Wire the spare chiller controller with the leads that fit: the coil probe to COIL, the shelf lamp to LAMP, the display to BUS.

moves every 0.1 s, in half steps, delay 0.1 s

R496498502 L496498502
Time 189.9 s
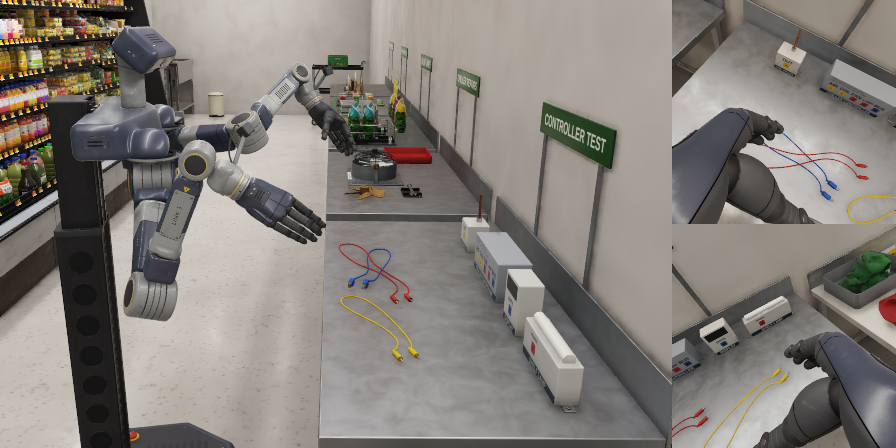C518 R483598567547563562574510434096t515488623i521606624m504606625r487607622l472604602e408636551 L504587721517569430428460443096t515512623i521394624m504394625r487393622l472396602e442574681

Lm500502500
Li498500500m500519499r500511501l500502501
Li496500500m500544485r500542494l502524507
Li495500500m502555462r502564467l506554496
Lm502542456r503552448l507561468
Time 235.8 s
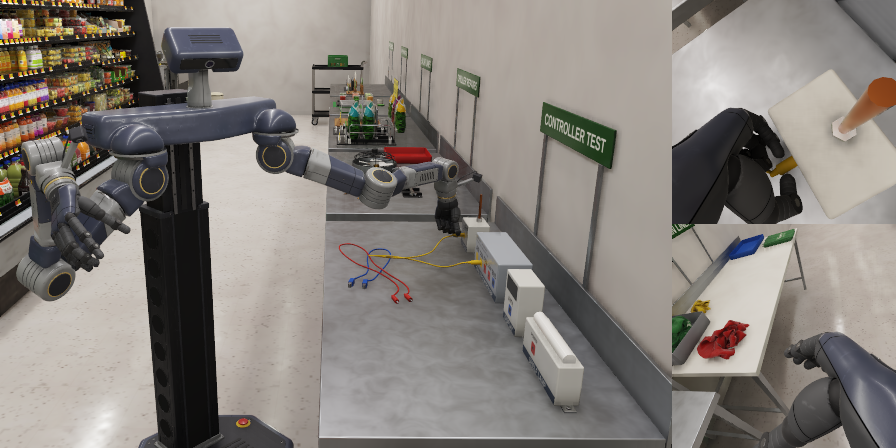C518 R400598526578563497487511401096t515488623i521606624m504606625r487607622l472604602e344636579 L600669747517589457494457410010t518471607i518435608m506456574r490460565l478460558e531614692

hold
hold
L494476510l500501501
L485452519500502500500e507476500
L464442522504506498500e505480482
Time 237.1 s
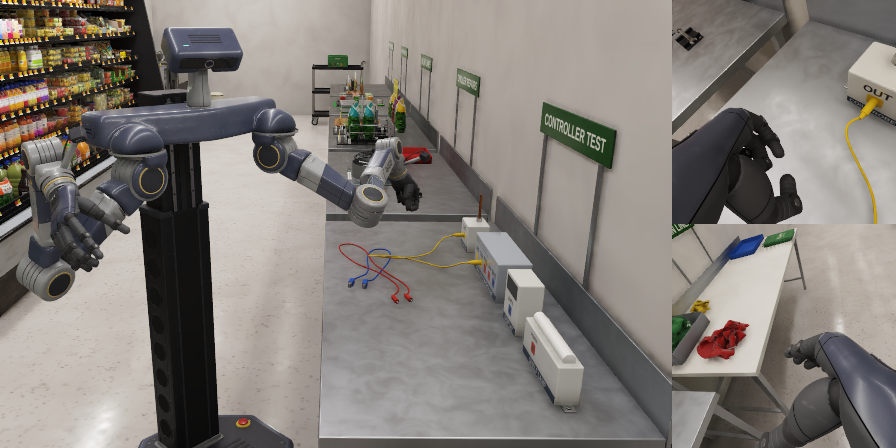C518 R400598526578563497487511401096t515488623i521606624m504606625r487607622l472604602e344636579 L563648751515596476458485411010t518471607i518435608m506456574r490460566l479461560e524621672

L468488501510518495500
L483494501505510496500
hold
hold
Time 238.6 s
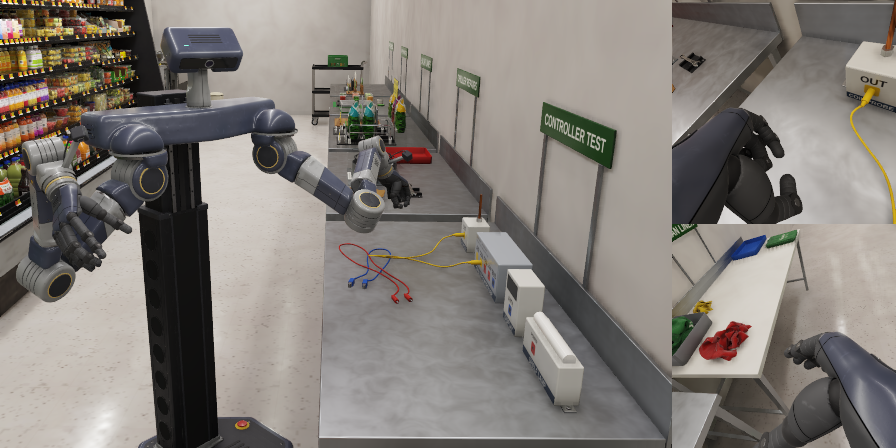C518 R403597523578563497489510401096t515488623i521606624m504606625r487607622l472604602e346636575 L556646750518597481449492414010t518471607i518435608m506456574r490460566l479461560e521625669

B537469524
B543464527
B547461530
B548460531
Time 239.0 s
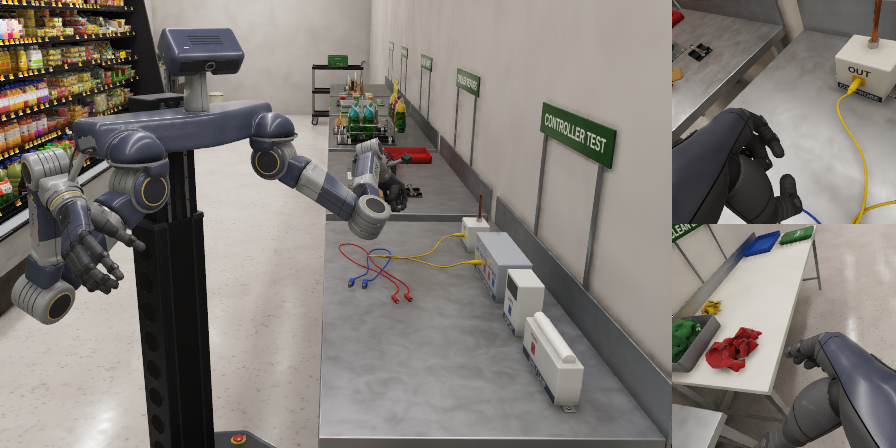C518 R417598499578563504496510401096t515488623i521606624m504606625r487607622l472604602e355636550 L553646738519597483455493411010t518471607i518435608m506456574r490460566l479461560e524625656

B548461531
B546462529
B542465527
B536469524
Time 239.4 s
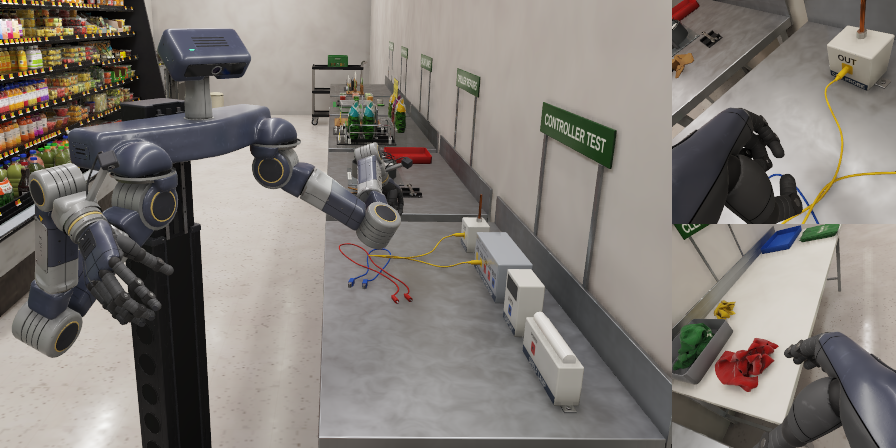C518 R437599473577563511506511401096t515488623i521606624m504606625r487607622l472604602e371636518 L550646723520597485464493407010t518471607i518435608m506456574r490460566l479461560e529625639

B529475520
B522482514
B513490508
hold
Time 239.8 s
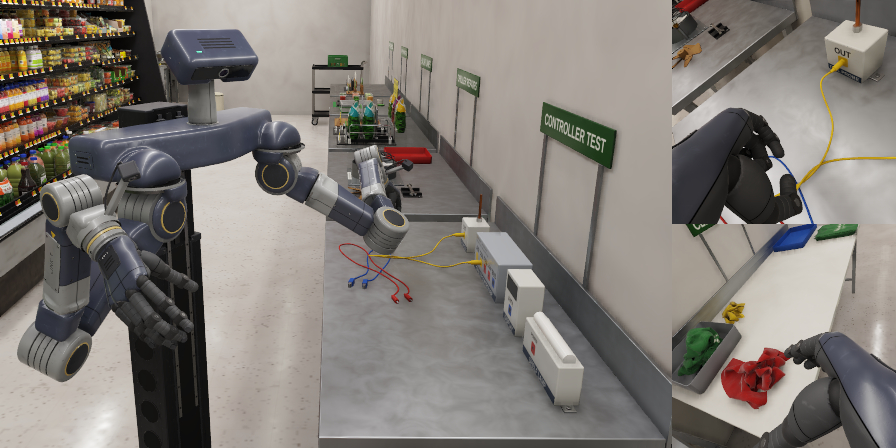C518 R450599459576563516511511401096t515488623i521606624m504606625r487607622l472604602e382636498 L548645715521597486469493405010t518471607i518435608m506456574r490460566l479461560e532625630

hold
hold
hold
hold
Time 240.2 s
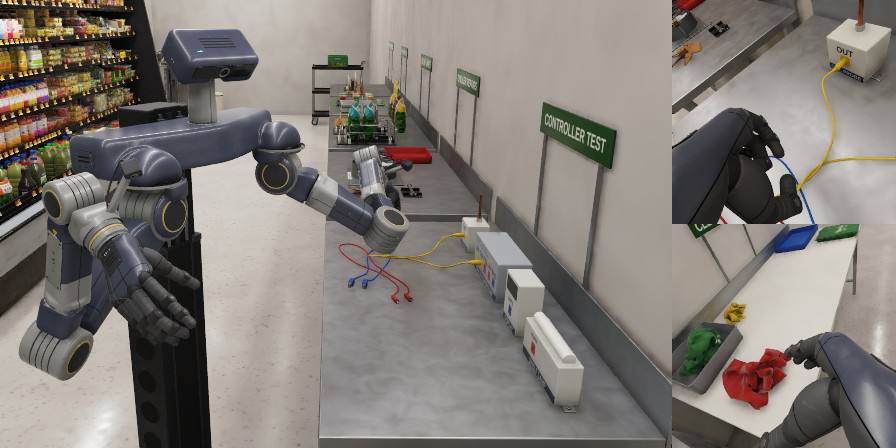C518 R450598460576563515511510401096t515488623i521606624m504606625r487607622l472604602e383636497 L548646716522597486470493405010t518471607i518435608m506456574r490460566l479461560e533625629

hold
hold
hold
L493506477501512498500
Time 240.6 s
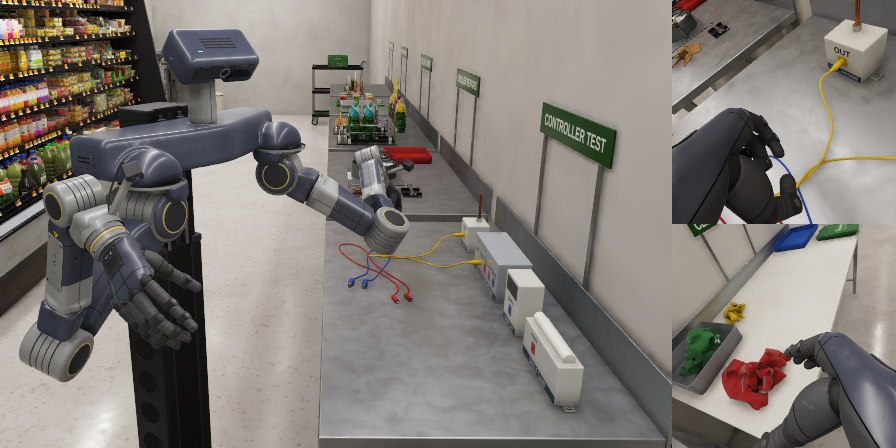C518 R450598459576563516511511401096t515488623i521606624m504606625r487607622l472604602e384636497 L548646715521597486469493405010t518471607i518435608m506456574r490460566l479461560e533625629

L491512447500524496500
L488516419500534496500
L485518400499544494500
L483522392500548493500e458528443
